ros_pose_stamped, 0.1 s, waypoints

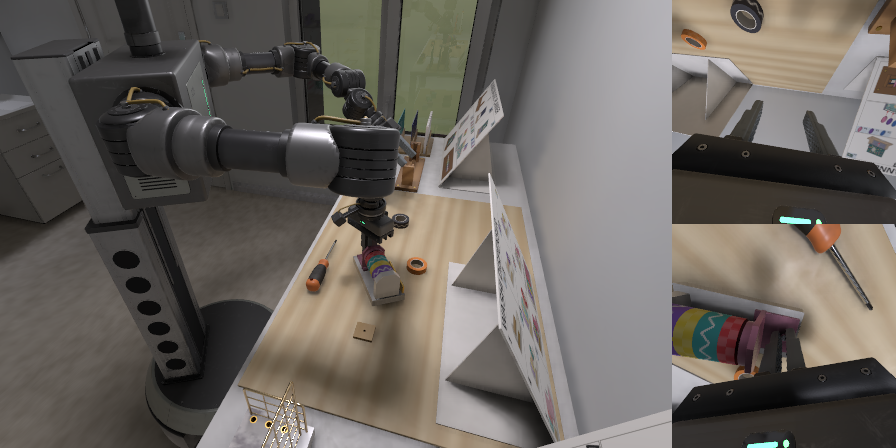R 489 -212 45, 0 0 -100, -49 87 0, 8. L 660 30 176, 59 -54 -60, 68 73 0, 57. Base. Camera 295 -887 641, 13 80 -59, 98 -18 -2
right_pose: {position: {x: 0.4886, y: -0.2121, z: 0.0450}, orientation: {x: 0.254, y: -0.967, z: -0.002, w: 0.002}}
right_gripper: {position: 0.0080}
left_pose: {position: {x: 0.6604, y: 0.0298, z: 0.1757}, orientation: {x: 0.325, y: 0.833, z: -0.164, w: 0.416}}
left_gripper: {position: 0.0571}
base: {forward: 0.0000, left: 0.0000, turn_left: 0.000}

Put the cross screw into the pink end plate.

right_pose: {position: {x: 0.4892, y: -0.2123, z: 0.0442}, orientation: {x: -0.217, y: -0.976, z: 0.001, w: 0.000}}
right_gripper: {position: 0.0062}
left_pose: {position: {x: 0.6608, y: 0.0302, z: 0.1748}, orientation: {x: 0.324, y: 0.833, z: -0.163, w: 0.418}}
left_gripper: {position: 0.0580}
